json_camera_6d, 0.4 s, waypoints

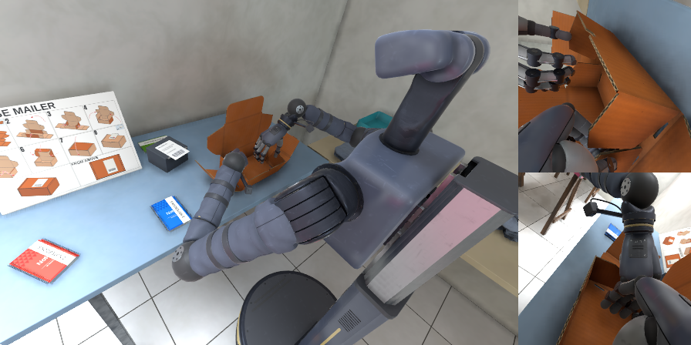R 39 -62 997, -18 74 65, -77 30 -56, 64, tips 15 8 124, 21 85 126, 4 87 125, -13 88 121, -28 88 109. L -119 -18 987, -60 22 77, -66 43 -62, 0, tips 16 -40 123, 21 -52 126, 3 -53 124, -13 -53 121, -28 -50 109. Base. Camera 703, 15 -74 -65
{"right": {"position": [0.039, -0.062, 0.997], "rotation": [0.609, 0.598, -0.520, -0.773, 0.302, -0.558], "gripper": 0.064, "thumb": [0.015, 0.008, 0.124], "index": [0.021, 0.085, 0.126], "middle": [0.004, 0.087, 0.125], "ring": [-0.013, 0.088, 0.121], "little": [-0.028, 0.088, 0.109]}, "left": {"position": [-0.119, -0.018, 0.987], "rotation": [0.465, 0.878, 0.113, -0.655, 0.427, -0.623], "gripper": 0.000, "thumb": [0.016, -0.040, 0.123], "index": [0.021, -0.052, 0.126], "middle": [0.003, -0.053, 0.124], "ring": [-0.013, -0.053, 0.121], "little": [-0.028, -0.050, 0.109]}, "base": [0.000, 0.000, 0.000]}

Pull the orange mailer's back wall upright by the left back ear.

{"right": {"position": [0.126, -0.013, 0.995], "rotation": [0.654, 0.599, -0.462, -0.699, 0.247, -0.670], "gripper": 0.059, "thumb": [0.014, 0.009, 0.124], "index": [0.021, 0.085, 0.126], "middle": [0.004, 0.085, 0.125], "ring": [-0.013, 0.086, 0.121], "little": [-0.028, 0.087, 0.110]}, "left": {"position": [-0.121, -0.012, 0.992], "rotation": [0.478, 0.873, 0.098, -0.653, 0.428, -0.625], "gripper": 0.000, "thumb": [0.022, -0.075, 0.104], "index": [0.018, -0.028, 0.113], "middle": [0.004, -0.047, 0.122], "ring": [-0.012, -0.048, 0.120], "little": [-0.028, -0.051, 0.110]}, "base": [0.000, 0.000, 0.000]}
